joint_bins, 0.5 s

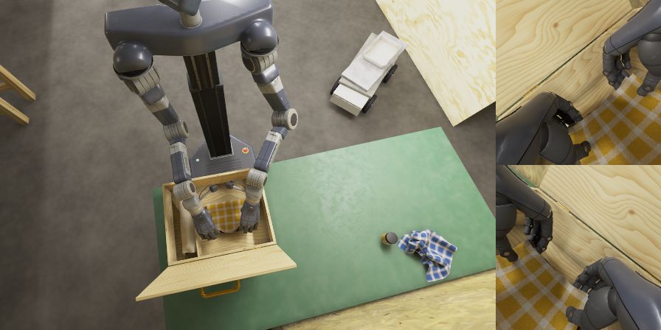R joints -30 17 29 79 10 -51 -14, 565 -85 896, 11 17 -98, 97 21 14, 25, tips 15 27 124, 21 67 125, 4 67 125, -12 68 122, -28 69 109. L joints 30 32 -69 75 22 -43 23, 569 38 896, 9 -18 -98, -94 30 -14, 25, tips 15 -27 124, 21 -67 125, 4 -67 125, -13 -67 122, -27 -69 109. Torso joints 712. Base. Camera 787 15 2060, -38 8 -92, 22 98 0

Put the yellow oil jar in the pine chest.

127 126 127 127 130 141 126 107 128 124 128 128 132 128 128 132 128 128 132 128 128 132 128 129 123 129 128 117 139 129 104 128 132 128 128 124 128 128 124 128 128 124 128 128 124 128 128 128 128 128
